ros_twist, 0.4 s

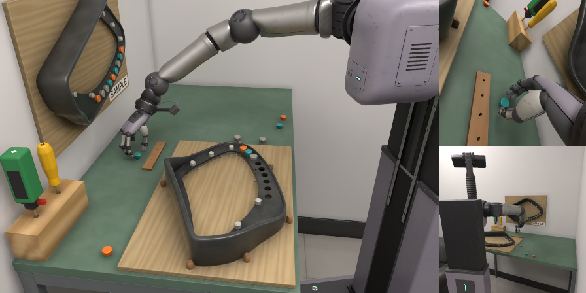R 629 -252 26, 0 0 -100, 83 56 0, 26, tips 13 20 105, 20 59 105, 5 59 106, -8 34 55. Base. Camera 516 745 583, -11 -86 -49, -99 14 -1

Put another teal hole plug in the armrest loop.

twist: {linear: {x: 0.001, y: 0.000, z: -0.011}, angular: {x: 0.00, y: 0.00, z: 0.00}}
gripper: {position: 0.026}
thumb: {thumb_x: 0.000, thumb_y: 0.000, thumb_z: 0.000}
index: {index_x: 0.000, index_y: 0.000, index_z: 0.000}
middle: {middle_x: 0.000, middle_y: 0.000, middle_z: 0.000}
ring: {ring_x: 0.000, ring_y: 0.000, ring_z: 0.000}
cmd_vel: {linear: {x: 0.000, y: 0.000}, angular: {z: 0.000}}
